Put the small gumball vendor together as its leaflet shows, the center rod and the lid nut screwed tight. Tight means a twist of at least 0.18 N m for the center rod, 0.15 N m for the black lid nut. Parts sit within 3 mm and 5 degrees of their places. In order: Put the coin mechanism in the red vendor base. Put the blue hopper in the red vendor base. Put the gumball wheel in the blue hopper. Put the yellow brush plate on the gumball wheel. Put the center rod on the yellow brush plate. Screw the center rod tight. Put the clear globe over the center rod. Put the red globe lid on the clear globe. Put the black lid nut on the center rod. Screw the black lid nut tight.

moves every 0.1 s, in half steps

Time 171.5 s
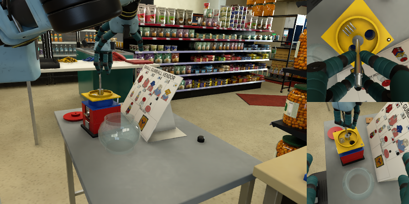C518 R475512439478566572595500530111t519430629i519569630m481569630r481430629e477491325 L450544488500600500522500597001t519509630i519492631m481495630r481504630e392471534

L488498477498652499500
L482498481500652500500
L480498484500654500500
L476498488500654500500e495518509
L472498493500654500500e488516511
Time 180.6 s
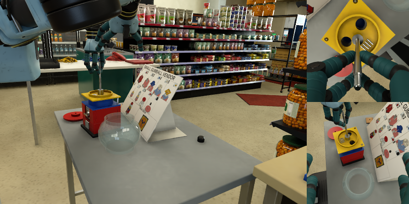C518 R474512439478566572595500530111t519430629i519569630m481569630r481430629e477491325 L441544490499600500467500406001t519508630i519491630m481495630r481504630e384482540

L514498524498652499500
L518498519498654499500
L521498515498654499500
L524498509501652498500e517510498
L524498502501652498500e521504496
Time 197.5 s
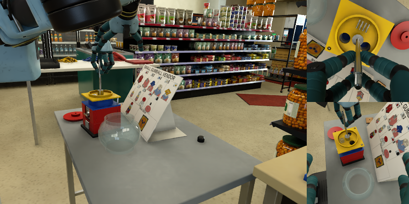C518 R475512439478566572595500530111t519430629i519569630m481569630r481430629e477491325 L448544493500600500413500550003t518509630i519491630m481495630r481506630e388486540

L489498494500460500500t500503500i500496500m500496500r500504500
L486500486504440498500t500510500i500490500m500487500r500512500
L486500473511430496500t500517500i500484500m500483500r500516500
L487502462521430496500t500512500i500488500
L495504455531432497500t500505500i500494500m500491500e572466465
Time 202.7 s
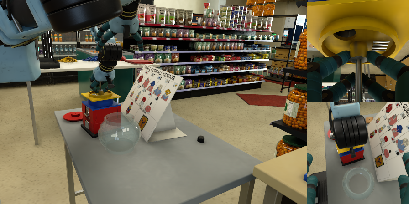C518 R475512439478566572595500530111t519430629i519569630m481569630r481430629e477491325 L444563491469576557412500453017t519517629i519484630m481495630r481504630e423483515

L501498506501580498500e493470497
L501498506500580500500
L501498506500580500500
L501498506500578500500
L499498504500576500500
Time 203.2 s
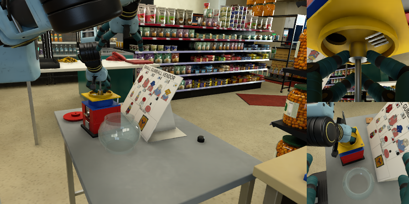C518 R475512438478566572595500530111t519430629i519569630m481569630r481430629e477491325 L446563492504576565400500506017t520517629i519483631m481495630r481504630e421478515

L500498503500570500500
L500498503502560501500t498475488i501541472r500463468
L500498503502540501500
hold
Lt499476489i501542471
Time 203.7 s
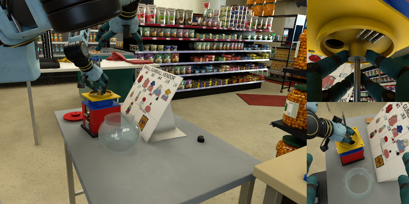C518 R474512439478566572595500530111t519430629i519569630m481569630r481430629e477491325 L447563491527576560409500541018t520516628i519482631m481495630r481504630e418474517

L499498504500504500500
hold
Li501542470
L497500500500500500500
hold
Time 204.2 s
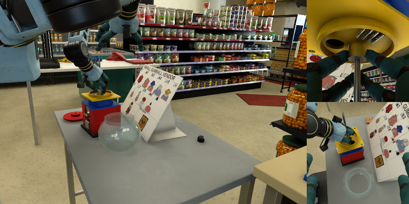C518 R475512439478566572595500530111t519430629i519569630m481569630r481430629e477491325 L447563491527576560409500541018t520516629i519482631m481495630r481504630e417474517

Lt498477489i501542470
Li501542470
Lt499485495i501528485m500525484r500475484
Lt500497499i500505498m500505498r500495498
Lt500502500i500498500m500498500r500502500
Lt500504500i500497500m500495500r500505500
Lt500508501i500494500m500488500r500512500
Lt499510501i500494499m500484500r500517500
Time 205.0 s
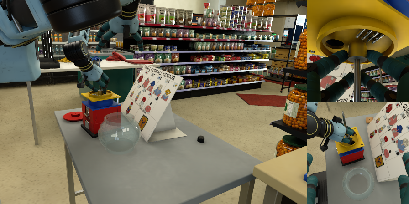C518 R475512439478566572595500530111t519430629i519569630m481569630r481430629e477491325 L447563492527576560409500541027t520521629i519478632m481489631r481510631e418474517

Lt499507501i500497499
Lt499500501r500509500
Lt500497501i500501500
Lt500497501
hold
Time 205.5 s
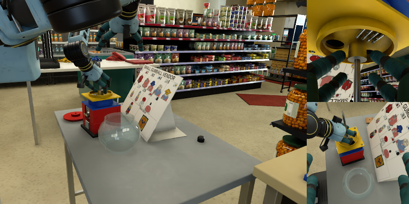C518 R475512439478566572595500530111t519430629i519569630m481569630r481430629e477491325 L447563491527576560409500542032t519524631i519476631m481476631r481524631e418474517

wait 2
L495486493500502500500
L490474484
L486464476
L484458472
L486448473493496502500
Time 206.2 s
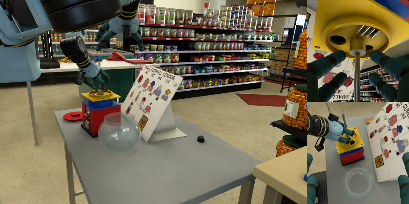C518 R475512439478566572595500530111t519430629i519569630m481569630r481430629e477491325 L445558488527576559409500542032t519524631i519476631m481476631r481524631e417471516

L489438481485488506500
L498428509464470512500
L507422542448456517500
L513422573433442516500
L513426595429436512500
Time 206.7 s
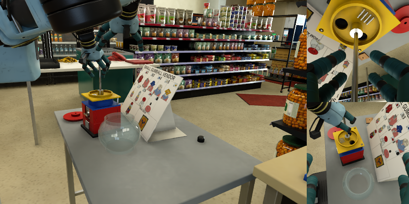C518 R475512439478566572595500530111t519430629i519569630m481569630r481430629e477491325 L445544490510590542403500523032t519524631i519476631m481476631r481524631e401469528

L510430608428432506500
L505436615432430499500
L498440620435428491500
L490446623439424487500
L485452627444422480500
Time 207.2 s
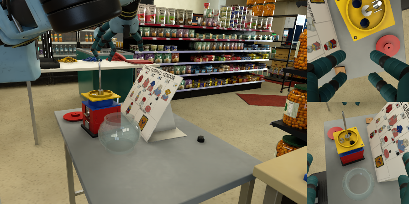C518 R475512439478566572595500530111t519430629i519569630m481569630r481430629e477491325 L446531512501600496404500473032t519524631i519476631m481476631r481524631e374479541

L479458627450418475500
L473462625456416472500
L468464623463416470500
L464468620468414466500
L463472616475414464500
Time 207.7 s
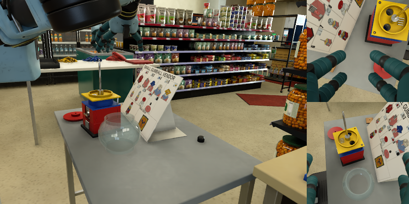C518 R474512439478566572595500530111t519430629i519569630m481569630r481430629e477491325 L442523537531591474435500424032t519524631i519476631m481476631r481524631e351491541

L460476609481416464500
L461480599485420467500
L465482585491432472500
L473486565495448481500
L483490540499468489500
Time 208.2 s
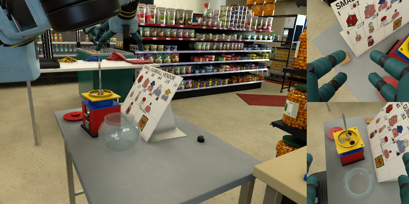C518 R474512439478566572595500530111t519430629i519569630m481569630r481430629e477491325 L436519558560579488482499402032t519524631i519476631m481476631r481524631e336500535

hold
hold
L498498499
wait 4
L500498497
hold
hold
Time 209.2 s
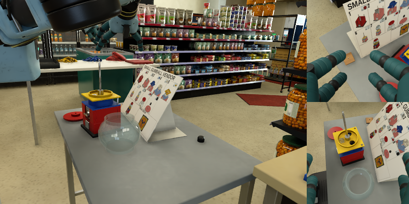C518 R474512439478566572595500530111t519430629i519569630m481569630r481430629e477491325 L435518560562578493489500401032t519524631i519476631m481476631r481524631e334501535

L500498497 B500500504
B501500515
B503500532
B505500548
B505500560
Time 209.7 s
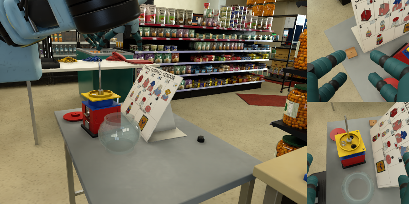C518 R473512447472566570593500537111t519430629i519569630m481569630r481430629e485491334 L424518564563578498497500400032t519524631i519476631m481476631r481524631e326501531

B506501568
B506501572
B506500571
B505500565
B505500554
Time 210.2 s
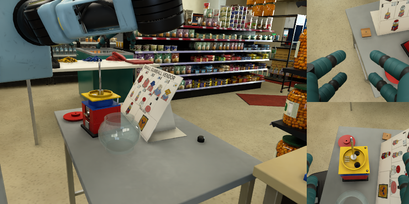C518 R465512470456566561581500559111t519430629i519569630m481569630r481430629e504491362 L388518572562578513521500402032t519524631i519476631m481476631r481524631e302501515

B504500540
B502500524
hold
hold
hold
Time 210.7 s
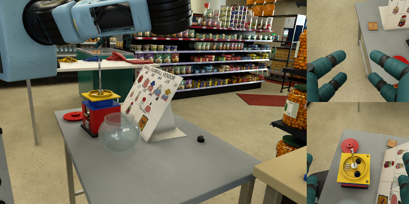C518 R461512477451566557576500565111t519430629i519569630m481569630r481430629e508491373 L377518572560578518529500404032t519524631i519476631m481476631r481524631e295501509

hold
hold
hold
hold
hold
R509524484495494496500t500496499i500504498m500504498r500497498 L515490469501518497500
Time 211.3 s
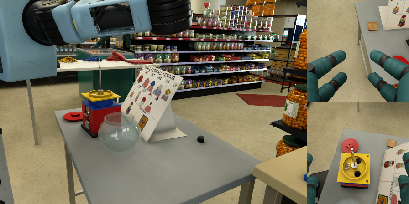C518 R461512476451566557576500565111t519430629i519569630m481569630r481430629e508491373 L377518572560578518529500404032t519524631i519476631m481476631r481524631e295501509

R521552471490490489500 L534482439501536493500
R534586453484484486500t500497499i500503498m500503498 L550476401502556487500
R541606440481480481500t500500499 L560476373502568483500
R546618428481480481500 L559484354501568481500
R545622422483482482500 L556494344499560480500
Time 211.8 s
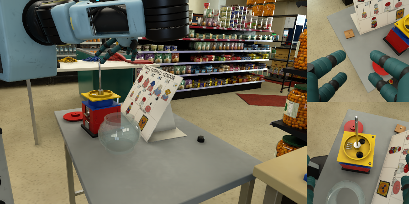C518 R468529468453575545569500573111t519427627i519573628m481573627r481427627e507495368 L387514553569573497495501400032t519524631i519476631m481476631r481524631e295501508

R544622416 L548502343497546481500
R541620411494496492500 L542506349496534484500e486524473
R534612405499504498500 L535506369496522488500e488526477
R527602406503512505500 L528504395496512493500e491518482
R516586419507516510500e419520416 L519502433
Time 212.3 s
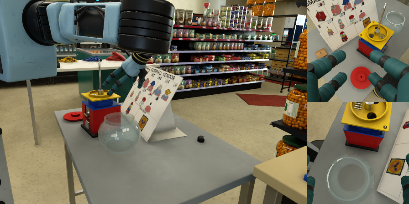C518 R476553450454579542567500574111t519427627i519573627m481573627r481427627e496501351 L395515525573566480472501404032t519524631i519476631m481476631r481524631e292505503

R505568436510518511500 L509500466
R498542462508514507500
R497522481
L499500498
hold
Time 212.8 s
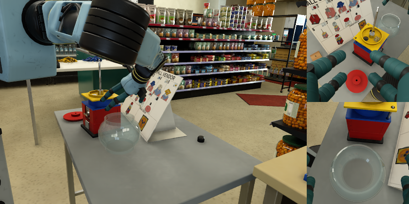C518 R476562442454574550573499568111t519427627i519573627m481573627r481427627e486503342 L396515521573565479471500404032t519524631i519476631m481476631r481524631e291505502

hold
hold
R490526507501506502500
R481552515501510502500
R474568520
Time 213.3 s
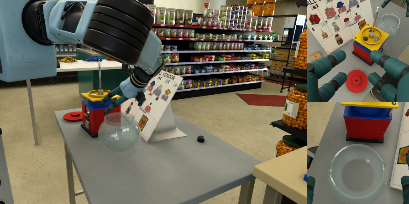C518 R475567444455573551575500566111t519427627i519573627m481573627r481427627e487503343 L396515521573565478471500404032t519524631i519476631m481476631r481524631e291505502

R475566522
R479556520
R482546517
R488530511
hold
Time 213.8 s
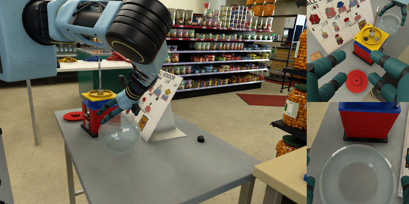C518 R471577447456573552576500565111t519427627i519573627m481573627r481427627e495503350 L397515521573565478471500404032t519524631i519476631m481476631r481524631e291505502

hold
hold
hold
Rm500490503r500510503
Rm500487505r500513505
Rm500482506r500518506
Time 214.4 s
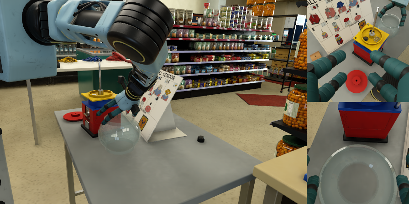C518 R471577448456573552576500565111t519427627i519573627m481565630r481435630e496503351 L397515521573565478471500404032t519524631i519476631m481476631r481524631e291505502

Rm500483505r500518505
Rm500482504r500518504
Rm500482504r500518504
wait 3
R500478500
R499452503500496500500
R499416512502488499500
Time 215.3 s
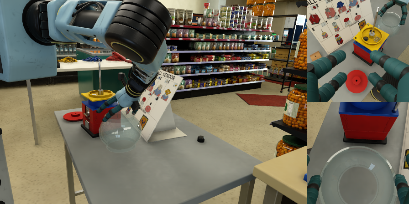C518 R471573448456574551575500566111t519427627i519573627m481563631r481436631e495502350 L397515521573565478471500404032t519524631i519476631m481476631r481524631e291505502

R499388519500480500500
R500370525501472502500
R498364530501470502500
R496362536501468502500
R492362540502468499500
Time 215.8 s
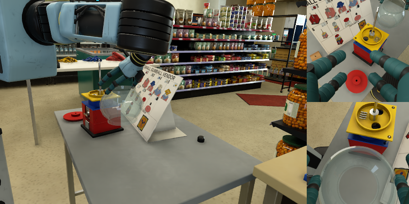C518 R471547453447574542562500578111t519427627i519573627m481563631r481436631e497501353 L397515521573565478471500404032t519524631i519476631m481476631r481524631e291505502

R488362542502468499500
R486364546503470501500
R482364548501474502500
R480366549501476502500e539448590
R475366552501478502500e532438594
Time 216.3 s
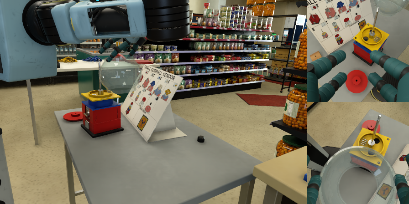C518 R468520463440574531546500589111t519427627i519573627m481563631r481436631e507495369 L397515521573565478471500404032t519524631i519476631m481476631r481524631e291505502

R472368553501482502500
R465372557503486501500
R457378561
R447386566503500501500
R437396569501510502500
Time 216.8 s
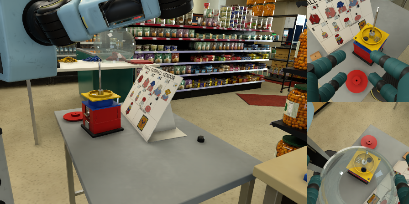C518 R461495476438574526539500592111t519427627i519573627m481563631r481436631e510481388 L397515521573565478471500404032t519524631i519476631m481476631r481524631e291506502

R421420573501524502500e483434575
R410450574502536499500e479438559
R417506562502540499500e483458536
R433558544503536501500e493484517
R460604523504524503500e505514502
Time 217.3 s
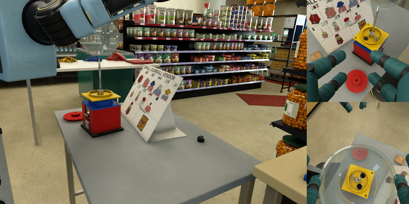C518 R445493489445574539559500581111t519427627i519573627m481563631r481436631e507471400 L396515521573565478471500404032t519524631i519476631m481476631r481524631e291505502

R481628508e513532495
R496640497e517544493
R502640495e516546496
R502632495
R499618494
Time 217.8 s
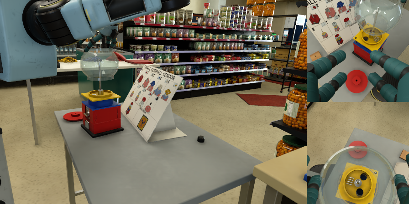C518 R444520491446573542561500579111t519427627i519573627m481563631r481436631e510478400 L397515521573565478471500404032t519524631i519476631m481476631r481524631e291505502

R499596494
R499572494
R502544495
hold
hold
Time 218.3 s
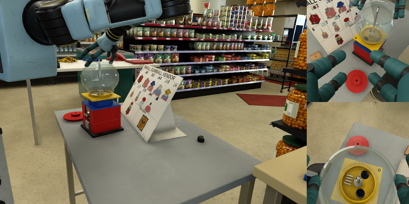C518 R444532490446573542561500579111t519427627i519573627m481563631r481436631e511483401 L397515521573565478471500404032t519524631i519476631m481476631r481524631e291505502

hold
hold
R499498498
R499502498
R499504498
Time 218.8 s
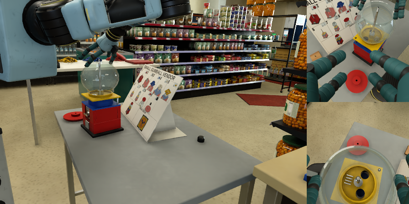C518 R444532490446573542561500579111t519427627i519573627m481563631r481436631e511483401 L396515521573565478471500404032t519524631i519476631m481476631r481524631e291505502

R499510498
R499512498
R499514498
R501512497
R501512497
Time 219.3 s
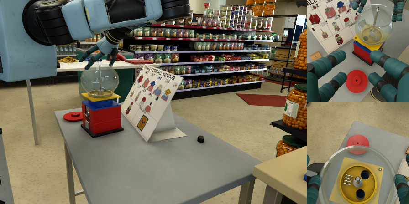C518 R444535490446573542561500579111t519427627i519573627m481563631r481436631e512484402 L396515521573565478471500404032t519524631i519476631m481476631r481524631e291505502

R500512496
R498514496e498496505
R498512496
hold
R501498497
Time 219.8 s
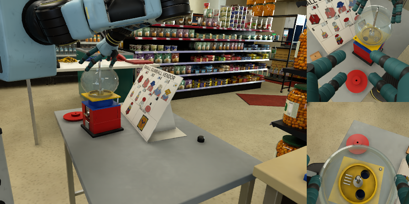C518 R444537490446573542561499579111t519427627i519573627m481564631r481437631e511484402 L396515521573565478471500404032t519524631i519476631m481476631r481524631e291505502

hold
hold
hold
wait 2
Rm500491502r500508502 L507532501502506508500t500510500i500490500m500490500r500510500
Rm500499500r500499500 L516568505507514517500
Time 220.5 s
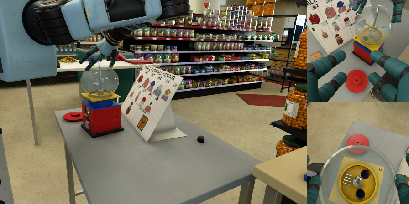C518 R444536490446573542561500579111t519427627i519573627m481563631r481437631e511484402 L397516521572566478471500404036t519526631i519474631m481474631r481526631e291505503

R501498497t500498498i500502498m500502500r500498500 L528612510512526532500
R501494497t500495497i500505497m500504500r500496500 L535638515518536543500
R503484494t500497498i500503498m500504499r500497499 L530656514521540543500
R511468490t500500501m500504499r500496499 L521664509521540536500
R521450480t500501501m500508495r500492495 L506668503514528522500
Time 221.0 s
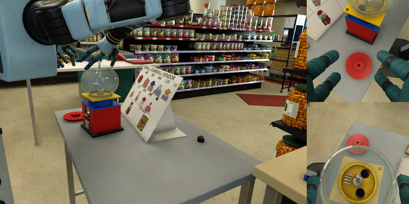C518 R444535490446573542561500579111t519424625i519576625m481568630r481432630e511483401 L402544524548583472450500414052t519534631i519466631m481466631r481534631e302497517

R535434468501502502500 L496668497506514506500
R559426449504506503500 L486666491495496491500
R583426427506512506500 L483658489489482479500
R603434407506518508500 L485636488489476474500
R612448396506522508500 L489608488490478476500
